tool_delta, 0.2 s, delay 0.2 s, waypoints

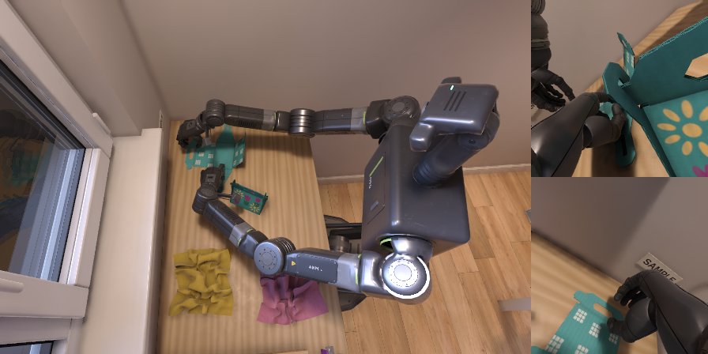R -256 996 625, -5 100 0, -100 -5 3, 29, tips 15 25 124, 21 69 125, 4 69 126, -12 70 122, -28 71 109. L -150 1069 507, 1 97 25, -1 25 -97, 0, tips 33 -78 94, 29 -110 121, 5 -40 64, -10 -38 58, -22 -38 55. Base. Camera 1861, 3 90 44, 100 -3 0

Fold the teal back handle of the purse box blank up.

R499509530500500500499t500500500i500500500r500500500l500500500 L502506510495500500500t500500500i498516505m500500500r500500500l500500500 B500500500
